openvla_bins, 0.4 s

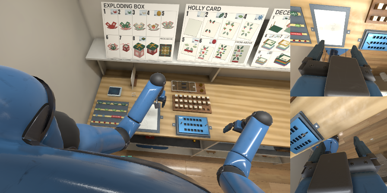R 529 221 808, 0 53 85, 92 33 -21, 94. L 60 43 837, 0 53 85, 98 17 -11, 88. Base. Head 23 58. Camera 919, 0 -53 -85

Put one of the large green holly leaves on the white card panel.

128 128 128 128 128 128 255 89 129 159 127 96 77 101 128 128 128 128 128
